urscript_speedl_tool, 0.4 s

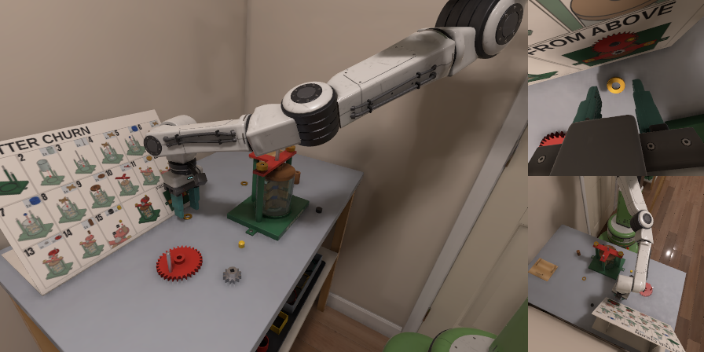R -192 442 624, 0 100 0, 59 0 80, 43. Base. Camera 472, 3 46 89, 100 -6 0

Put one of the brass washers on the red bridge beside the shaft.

speedl(in_tool([0.000, 0.000, 0.039, 0.00, 0.00, 0.00]), a=5)
rq_move(139)
set_base([0.000, 0.000, 0.000])
